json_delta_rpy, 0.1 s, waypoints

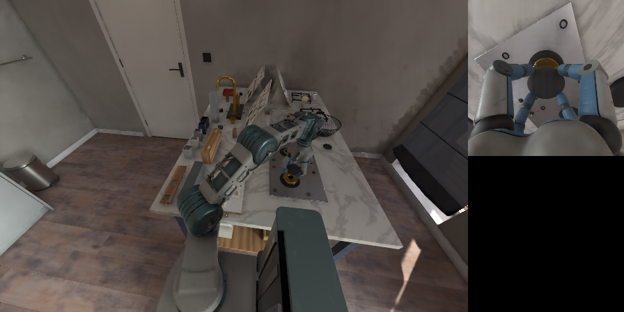R -280 -510 959, 0 0 -100, 31 -95 0, 68, tips 0 -43 157, 43 0 157, 0 44 157, -44 0 157. Base. Head -83 43. Camera -50 80 1565, 9 -72 -68, -99 -12 0

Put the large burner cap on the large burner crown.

{"arm": {"position": {"x": 0.0, "y": 0.0, "z": -35.0}, "rotation": {"roll": -0.2, "pitch": -0.2, "yaw": -0.6}, "grip": 0.33, "thumb": {"thumb_x": 0.0, "thumb_y": 11.2, "thumb_z": -2.4}, "index": {"index_x": -17.0, "index_y": 1.0, "index_z": -4.5}, "middle": {"middle_x": -2.0, "middle_y": -17.0, "middle_z": -4.0}, "ring": {"ring_x": 17.0, "ring_y": 1.0, "ring_z": -5.0}}, "head": {"pan": 0.1, "tilt": 0.0}}
